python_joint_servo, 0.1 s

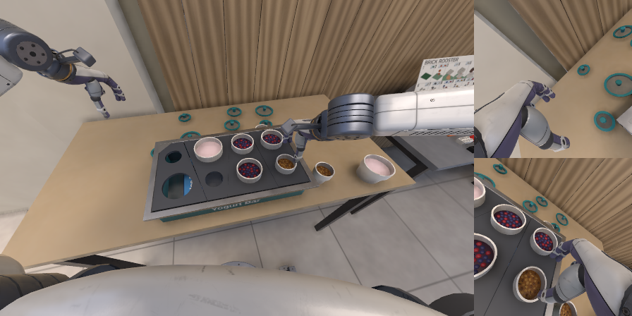R joints 125 49 -125 132 64 -58 81, 473 -150 158, 0 1 -100, 98 18 0, 66, tips 15 8 126, 23 89 126, 6 89 125, -10 40 64, -21 39 58. L joints 94 77 -77 99 77 -73 27, 561 440 237, 0 0 -100, -100 -7 0, 80, tips 15 1 124, 23 -94 125, 6 -94 126, -10 -40 66, -21 -40 59. Torso joints 609. Base. Camera 126 5 534, 62 4 -78, 6 -100 0
right.servo_j([2.188, 0.849, -2.179, 2.297, 1.122, -1.017, 1.412])
right.gripper.move(0.066)
right.move_thumb(0.015, 0.008, 0.126)
right.move_index(0.023, 0.089, 0.126)
right.move_middle(0.006, 0.089, 0.125)
right.move_ring(-0.010, 0.040, 0.064)
right.move_little(-0.021, 0.039, 0.058)
left.servo_j([1.645, 1.340, -1.351, 1.735, 1.349, -1.278, 0.474])
left.gripper.move(0.080)
left.move_thumb(0.015, 0.001, 0.124)
left.move_index(0.023, -0.094, 0.125)
left.move_middle(0.006, -0.094, 0.126)
left.move_ring(-0.010, -0.040, 0.066)
left.move_little(-0.021, -0.040, 0.059)
torso.move(0.609)
base.move(0.000, 0.000, 0.000)

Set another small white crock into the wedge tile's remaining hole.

right.servo_j([2.148, 1.086, -2.155, 2.267, 1.204, -0.931, 0.967])
right.gripper.move(0.079)
right.move_thumb(0.015, 0.000, 0.124)
right.move_index(0.024, 0.094, 0.125)
right.move_middle(0.006, 0.094, 0.125)
right.move_ring(-0.010, 0.040, 0.066)
right.move_little(-0.021, 0.039, 0.060)
left.gripper.move(0.079)
left.move_thumb(0.015, 0.000, 0.124)
